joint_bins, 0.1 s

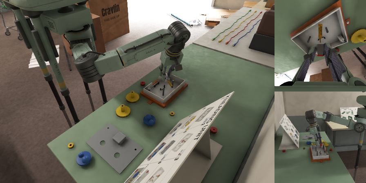R joints 32 100 -77 91 117 -102 -85, 682 166 112, -24 14 -96, -50 -87 0, 27. Torso joints 618. Base. Camera 1060 -445 622, -52 54 -66, 74 67 -3

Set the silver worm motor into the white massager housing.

127 133 125 133 128 128 109 39 128 128 128 128
